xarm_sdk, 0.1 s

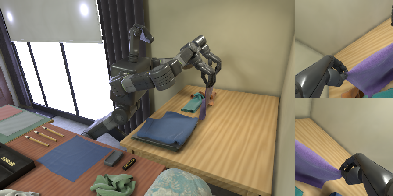R 524 -54 1006, 0 0 -100, 99 -11 0, 0, tips 15 50 120, 23 58 126, 3 56 124, -12 50 121, -28 52 109. L 546 174 1007, 0 0 -100, -100 10 0, 0, tips 17 -47 121, 23 -59 127, 4 -52 124, -12 -49 122, -27 -50 109. Base. Camera 593 -1167 1413, -33 86 -40, 94 33 -7
right.set_servo_cartesian([524.2, -53.5, 1005.8, -179.7, -0.1, 83.9])
right.set_gripper_position(0)
right.move_thumb(14.7, 49.5, 120.0)
right.move_index(23.1, 57.8, 125.8)
right.move_middle(3.1, 55.7, 124.4)
right.move_ring(-12.3, 50.5, 121.4)
right.move_little(-27.7, 52.1, 109.4)
left.set_servo_cartesian([546.3, 173.6, 1006.9, 180.0, 0.0, -95.7])
left.set_gripper_position(0)
left.move_thumb(16.9, -47.3, 121.3)
left.move_index(22.6, -58.7, 126.7)
left.move_middle(4.4, -52.4, 124.4)
left.move_ring(-12.1, -48.7, 121.9)
left.move_little(-27.4, -50.3, 109.3)
base.move(0.0, 0.0, 0.0)

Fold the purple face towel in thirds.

right.set_servo_cartesian([533.5, -48.3, 1005.8, -180.2, -0.1, 84.4])
right.move_thumb(20.6, 77.9, 101.6)
right.move_index(19.0, 33.2, 114.4)
right.move_middle(4.3, 45.5, 119.1)
right.move_ring(-12.3, 50.4, 121.4)
left.set_servo_cartesian([554.5, 178.9, 1006.8, 180.0, 0.0, -95.7])
left.move_thumb(20.7, -79.0, 101.0)
left.move_index(19.0, -31.5, 113.2)
left.move_middle(5.0, -41.9, 119.0)
left.move_ring(-12.1, -49.3, 121.9)
left.move_little(-27.4, -50.9, 109.3)
base.move(-7.5, -1.0, -0.3)
